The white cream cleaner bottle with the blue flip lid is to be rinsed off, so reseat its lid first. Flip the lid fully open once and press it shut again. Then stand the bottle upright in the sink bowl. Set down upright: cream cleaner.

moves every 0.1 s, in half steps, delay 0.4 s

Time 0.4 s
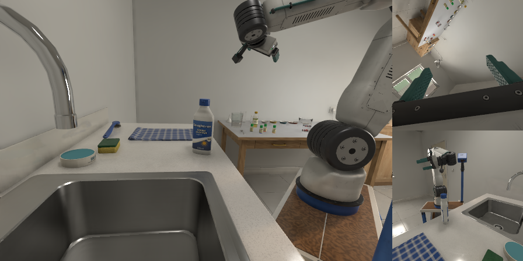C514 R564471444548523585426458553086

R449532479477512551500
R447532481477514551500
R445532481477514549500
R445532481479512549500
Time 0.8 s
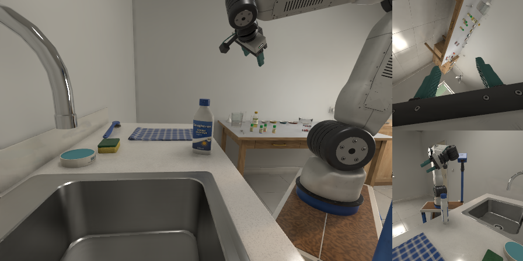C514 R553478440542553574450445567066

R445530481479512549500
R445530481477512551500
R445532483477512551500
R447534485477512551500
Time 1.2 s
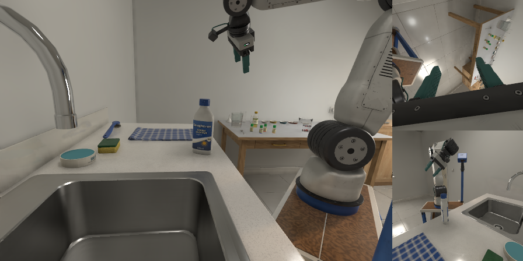C514 R541485436523577559480444581066

R445534487479510549500
R449532489479510549500
R451534491478512547500
R460534494480510543500
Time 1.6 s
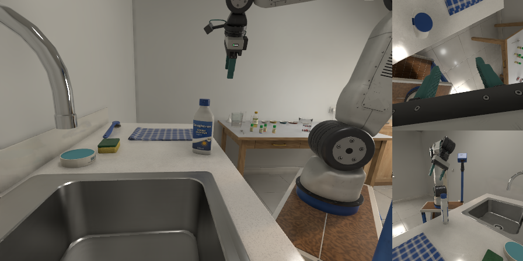C514 R530491432499589545505455589066

R466530498484508537500
R478522499488506529500
R486518501491504523500
R492512502495502514500
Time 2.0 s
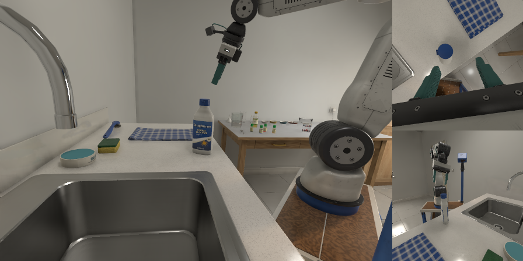C514 R517500430466589530529479593066

hold
hold
R498502498
R492512496
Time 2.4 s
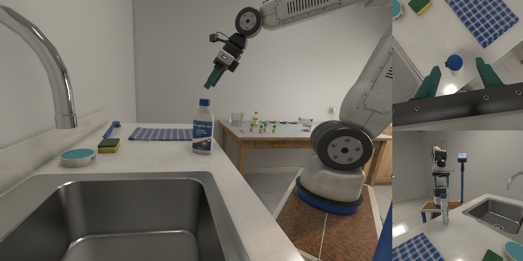C514 R514504430452584526535491593066

R486524497500502500500
R482538499500504500500
R482546499
R488540501
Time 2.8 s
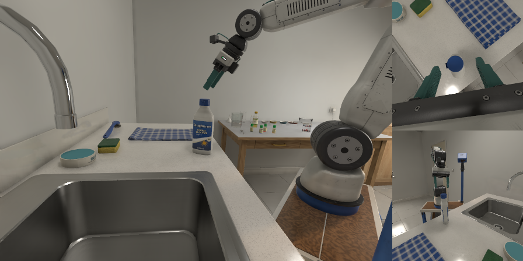C514 R513504430452584525535492593066

R494530500
R498516500
hold
hold
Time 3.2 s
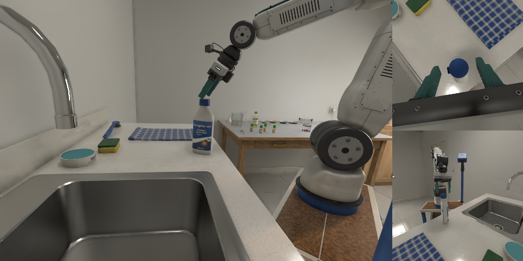C514 R509513430453584526536492593066

R500498500500500500460
R500500500500500500460
R500500500500500500460
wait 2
R500500500500500500460
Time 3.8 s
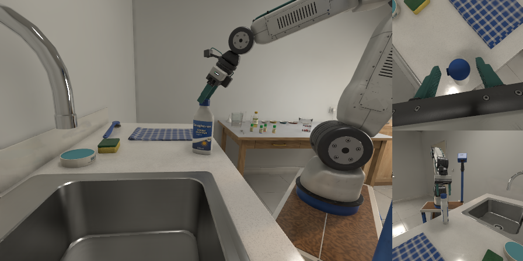C514 R509516430452584526536492593066

R500500500500500500490
R500500500500500500490
R500500500500500500490
hold
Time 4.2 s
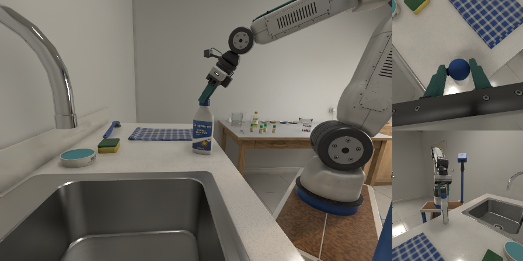C514 R509516430452584526536492593043

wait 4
R500504500
R500508500496500502500
R500508502486500505500
R502506502476500507500
R502502500469502512500
R500498500463502514500
R500496504463500512500
R500494502463500512500
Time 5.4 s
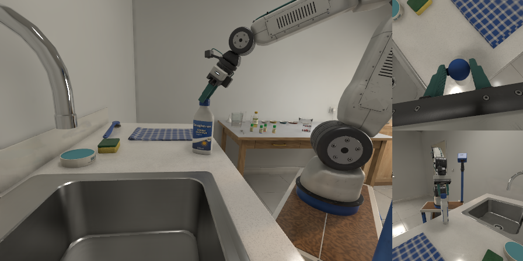C514 R509516430449584519536501593043

R502492502463500514500
R502492504467500514500
R500494504480500509500
R500498500492500502500
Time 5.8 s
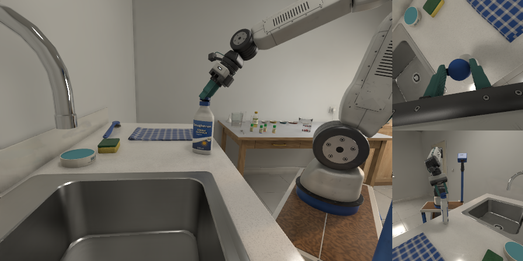C514 R509515430442581500535526590043

hold
hold
R500498500500500500523
hold
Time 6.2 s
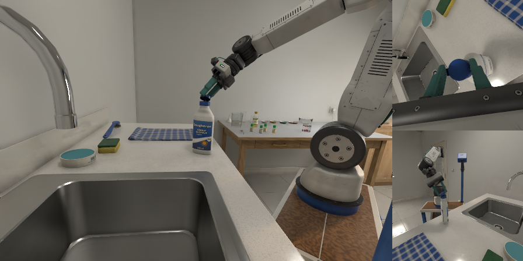C514 R509513431436575484533546583043

hold
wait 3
R500502500502500500500
R502504500516500493500
R502504502529500488500
